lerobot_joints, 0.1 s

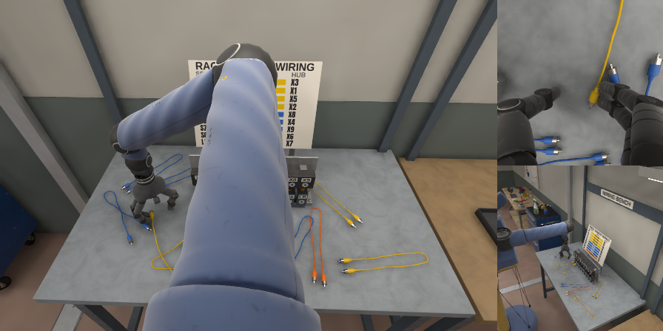R joints 94 6 -125 85 -56 7 49, 771 64 19, -1 0 -100, -51 86 0, 65, tips 0 -45 174, 15 42 174, -15 42 174. Torso joints 845. Base. Camera 157 -264 853, 72 -1 -70, -2 -100 0
{"j1.pos": 93.9, "j2.pos": 6.2, "j3.pos": -125.5, "j4.pos": 85.3, "j5.pos": -55.5, "j6.pos": 6.9, "j7.pos": 49.4, "grip.pos": 43, "thumb_x.pos": 0.0, "thumb_y.pos": -45.3, "thumb_z.pos": 173.6, "index_x.pos": 15.2, "index_y.pos": 41.9, "index_z.pos": 173.6, "middle_x.pos": -15.2, "middle_y.pos": 42.0, "middle_z.pos": 173.6, "t1.pos": 844.6, "forward.pos": 0.0, "left.pos": 0.0, "turn_left.pos": 0.0}

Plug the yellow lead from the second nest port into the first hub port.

{"j1.pos": 93.2, "j2.pos": 6.1, "j3.pos": -125.7, "j4.pos": 84.8, "j5.pos": -55.3, "j6.pos": 6.4, "j7.pos": 49.2, "grip.pos": 29, "thumb_x.pos": 0.0, "thumb_y.pos": -33.3, "thumb_z.pos": 158.6, "index_x.pos": 15.2, "index_y.pos": 31.9, "index_z.pos": 159.6, "middle_x.pos": -15.2, "middle_y.pos": 32.0, "middle_z.pos": 159.6, "t1.pos": 844.5, "forward.pos": 0.0, "left.pos": 0.0, "turn_left.pos": 0.0}
